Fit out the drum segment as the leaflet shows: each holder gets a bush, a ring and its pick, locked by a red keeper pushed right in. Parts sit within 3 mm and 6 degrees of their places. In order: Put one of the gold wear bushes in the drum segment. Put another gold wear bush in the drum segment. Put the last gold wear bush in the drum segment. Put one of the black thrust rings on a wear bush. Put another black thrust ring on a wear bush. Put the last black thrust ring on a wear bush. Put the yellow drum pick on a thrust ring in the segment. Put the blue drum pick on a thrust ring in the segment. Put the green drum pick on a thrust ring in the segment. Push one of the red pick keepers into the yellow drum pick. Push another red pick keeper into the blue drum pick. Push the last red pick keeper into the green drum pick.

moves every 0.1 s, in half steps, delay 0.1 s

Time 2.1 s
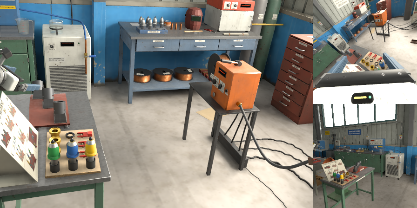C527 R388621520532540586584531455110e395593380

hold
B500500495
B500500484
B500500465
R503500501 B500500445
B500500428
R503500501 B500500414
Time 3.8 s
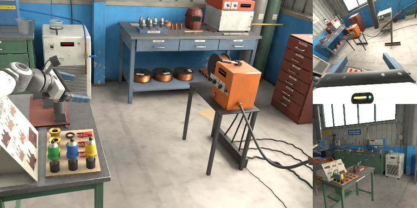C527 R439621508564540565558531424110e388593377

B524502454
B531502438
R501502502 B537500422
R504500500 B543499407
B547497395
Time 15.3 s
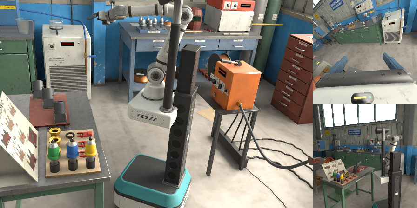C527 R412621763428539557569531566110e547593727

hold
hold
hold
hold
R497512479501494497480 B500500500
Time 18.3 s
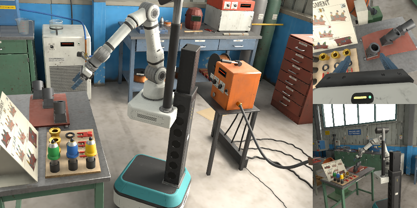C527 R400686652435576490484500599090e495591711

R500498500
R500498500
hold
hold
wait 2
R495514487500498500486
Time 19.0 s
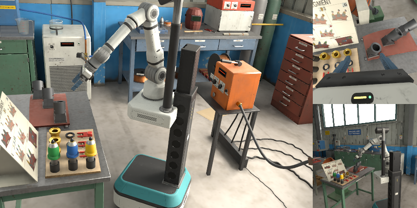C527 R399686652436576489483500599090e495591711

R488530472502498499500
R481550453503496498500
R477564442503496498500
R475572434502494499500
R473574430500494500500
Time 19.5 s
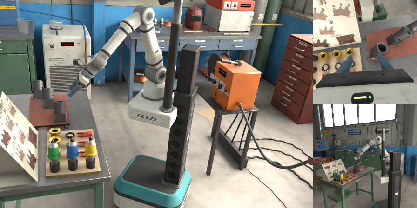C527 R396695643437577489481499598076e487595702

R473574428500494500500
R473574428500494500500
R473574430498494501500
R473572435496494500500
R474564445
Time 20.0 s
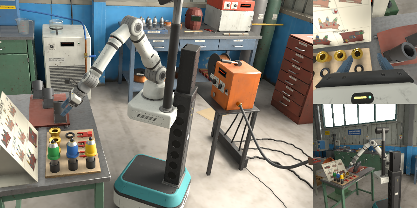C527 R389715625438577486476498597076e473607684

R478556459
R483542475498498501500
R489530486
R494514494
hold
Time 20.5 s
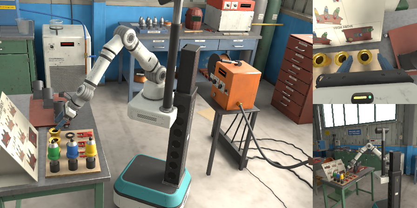C527 R384729615438577483474500597076e465618674

hold
hold
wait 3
R492518498500500500496
R485536495
R483542494
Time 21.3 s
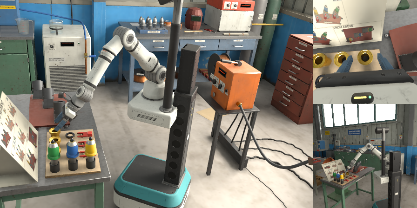C527 R384730615438576483474500597076e464619674

R485532495
R492516498
hold
hold
hold
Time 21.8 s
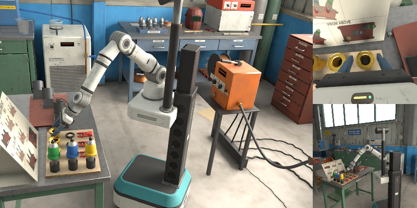C527 R381737614438577483474500597072e460624671

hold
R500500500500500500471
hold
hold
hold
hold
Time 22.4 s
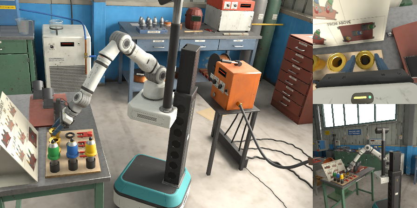C527 R380737614438577483474500597058e460624671

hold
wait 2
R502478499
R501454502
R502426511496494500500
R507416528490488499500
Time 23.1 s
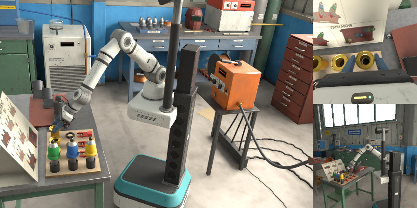C527 R381731614438577483473500596058e462622672

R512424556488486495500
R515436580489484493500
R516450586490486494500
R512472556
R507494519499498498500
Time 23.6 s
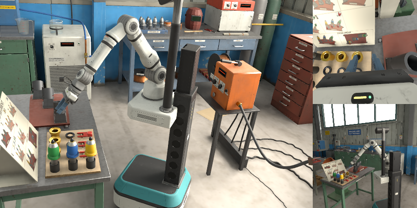C527 R384714631444576468462511592043e469606690

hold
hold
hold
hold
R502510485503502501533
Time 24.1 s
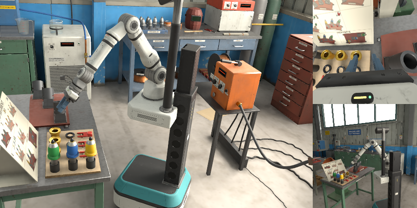C527 R384714631444576468462511592043e469605692

R502522468505504501500
R503538447508508502500
R503546438509510504500
R502548441509512504500
R497544453508512505500
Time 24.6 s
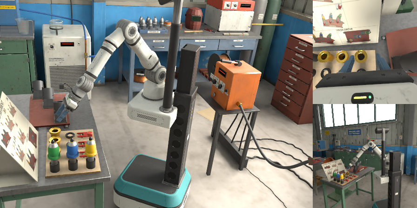C527 R385722620441577476467504594070e467611683

R494538471505510504500
R494528485504508502500
R495514496
hold
hold
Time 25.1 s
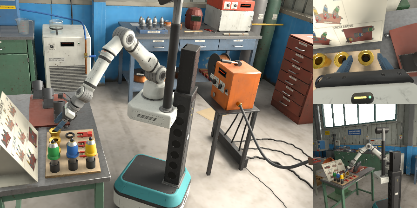C527 R384730614438577483474500597076e464619674

hold
R500500500
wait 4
R493516500500500500496
R486532499
R483538499
R487530498
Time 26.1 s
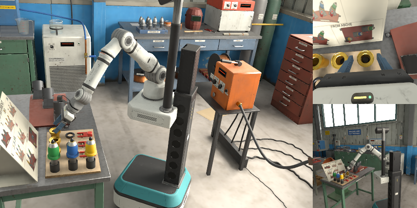C527 R382734614438577483474500597072e463621673

R493516500
hold
R500500500
hold
hold
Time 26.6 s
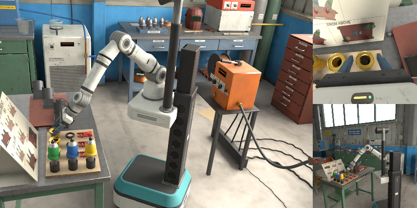C527 R380737614438577483474500597072e460624671

hold
R500500500500500500471
hold
hold
hold
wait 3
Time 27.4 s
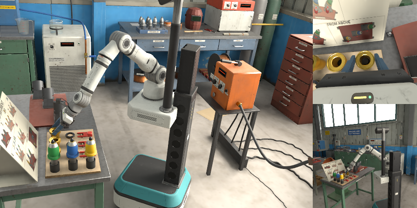C527 R380737614438577483474500597058e460624671

hold
R500476500
R501452502
R503426512496494500500
R507418528492488498500
R511420554489486497500
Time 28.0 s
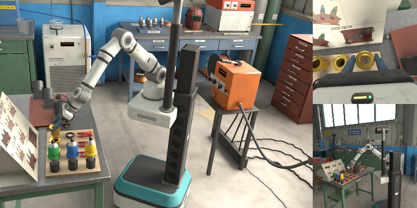C527 R381729615438577482473501596058e463619675

R516430579488486495500
R520442595490486494500
R519448603490488494500
R520454604488490495500
R520454604486492497500
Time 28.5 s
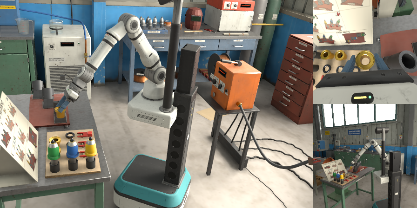C527 R384712635445576467461512591058e471603695

R517454604487494498500
R515458603487496501500
R509468593487498501500
R499478580488498500500
R489492556492498498500
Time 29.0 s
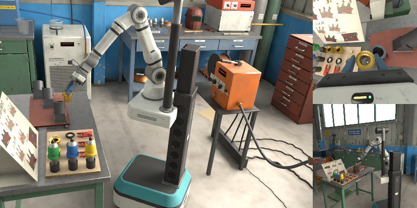C527 R388702661448572455457523587058e480594714

R484504535495500499500
R489504516
hold
hold
R500498500
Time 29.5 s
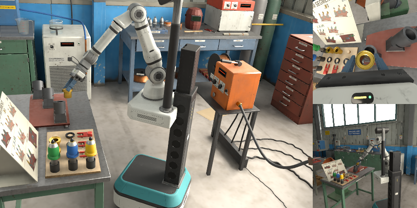C527 R385701669449571452456527586058e479594717

hold
hold
hold
hold
R481500500
R461504497
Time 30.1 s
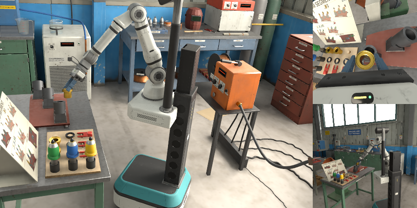C527 R385701669449571452456527586058e479594717

R446510495
R447514492498498501500
R463516492
R480520493
R494516494
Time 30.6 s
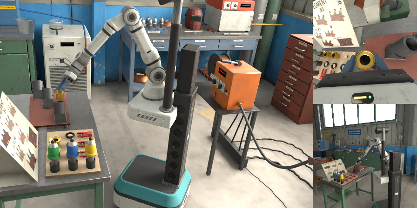C527 R374705667449571451455527585058e469599715

R500514496
R502514496
R504520495
R505530492
R503536489
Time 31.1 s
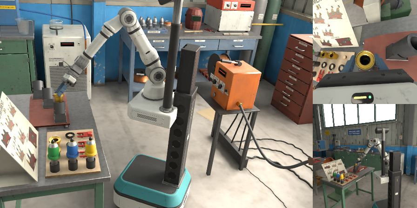C527 R373710666449570451455527585058e465601714

R504532491
R503524493
R501512497
hold
R500502500
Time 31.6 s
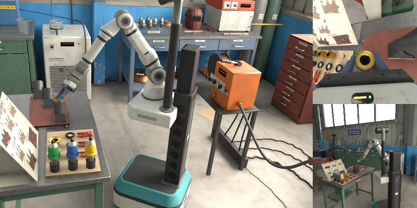C527 R374717664449570451455527585058e461604711

hold
R500504500502500499518
R500502500
R500500500
hold
hold
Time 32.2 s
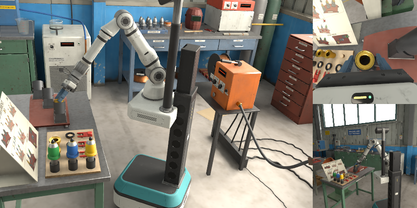C527 R374717664449571451455527585073e461604711

hold
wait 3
R502482508
R506462510500502500500
R513448495502504503500
R517450466508506505500
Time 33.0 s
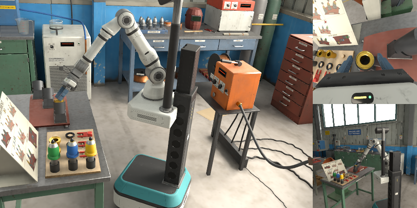C527 R374713665449571451456527586076e464602712

R520468432509504504500
R522488408510500501500
R521508399512498500500
R522516396512498500500
R523518398510498501500
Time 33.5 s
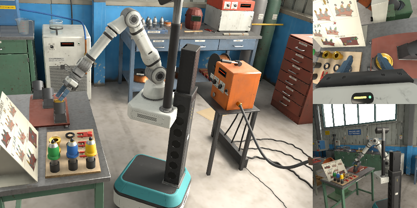C527 R379707648446573458457519588076e471600705

R522522401509500499500
R521528402510502501500
R521530402508502502500
R519532403509502504500
R519534403508504505500
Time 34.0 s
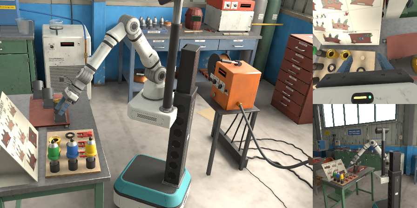C527 R385714622445576465457510590076e469607689

R518536405508504505500
R516538409506506506500
R511538424506508506500
R506538440505508504500
R499532463504506502500
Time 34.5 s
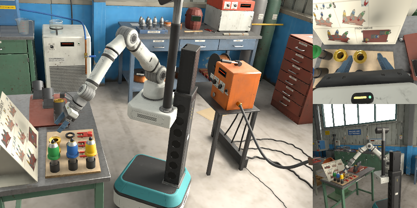C527 R390724599440576473462502592076e468619670

R496526481501506502500
R496516493501504502500
hold
hold
hold
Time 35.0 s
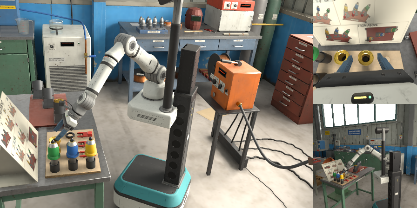C527 R390729593438575478466500594076e467625664

hold
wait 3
R492518498500500500496
R486534497
R484540496
R488530495
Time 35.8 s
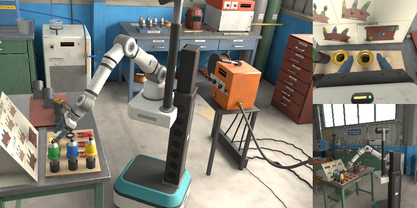C527 R388733593438575478466500594072e466628663

R493516497
R497506499
hold
hold
hold
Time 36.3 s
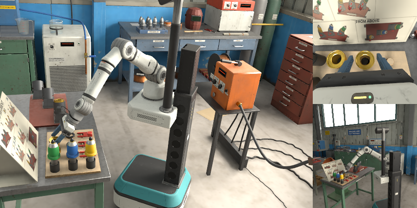C527 R386737593438575478466500594072e464631662

hold
R500498500500500500471
hold
hold
hold
hold
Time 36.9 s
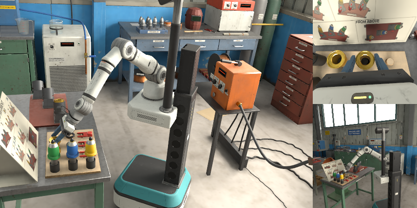C527 R386737593438575478466500594058e464631662

hold
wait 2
R500478500
R500454500
R499424505494496501500
R497410518488494503500
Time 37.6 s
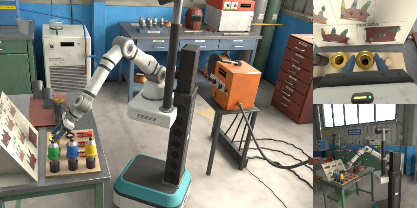C527 R386731593438575477466500594058e465629663

R489410548485496502500
R483420573486500499500
R480432591485500498500
R477438598485502498500
R477444602486504497500
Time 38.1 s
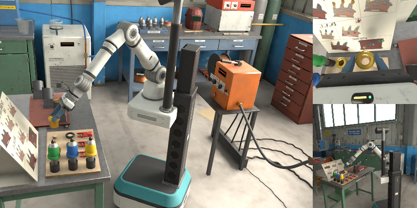C527 R382711608439572466463513592058e468613679

R476446600486504497500
R475450603486504497500
R475454606486506497500
R476458608486506497500
R476462608488508495500
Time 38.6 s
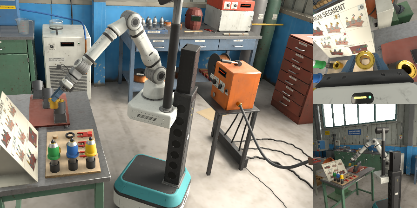C527 R376698635440569459468526591058e472602698

R474466609488508495500
R474472609490508494500
R473478611490510494500
R474482613489510493500
R474488613489510493500
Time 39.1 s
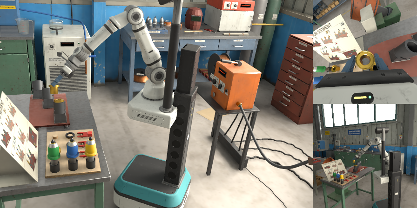C527 R368691664440567457476537590058e474597713

R473496616490510492500
R474504613492510491500
R473508611491510489500
R474516597491508489500
R477522579494506490500
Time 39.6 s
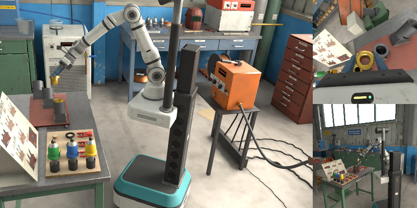C527 R361692693443569456487546588058e471597724

R481522553498504492500
R486518531497502495500
R492510514498502497500
hold
hold
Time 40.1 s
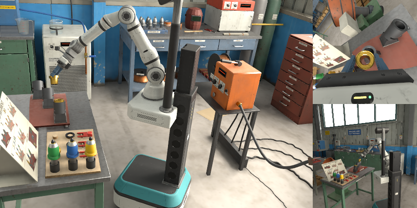C527 R357697703446571455492549587058e464600729

hold
hold
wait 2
R483504503
R465512507
R451520508
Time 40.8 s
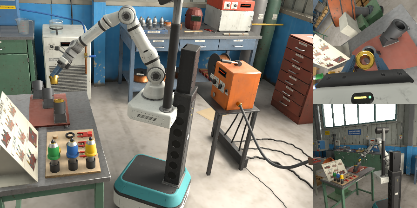C527 R356697703446571455492549587058e463601729

R452522505498500501500
R467522499
R484520493
R499518491
R506518490
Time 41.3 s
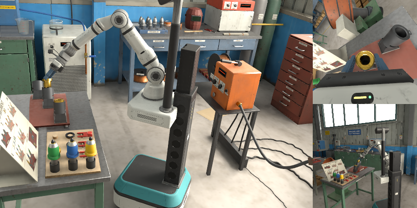C527 R346704703446571455492549587058e454607729

R507526484
R507534480
R506536478
R507528484
R505514492
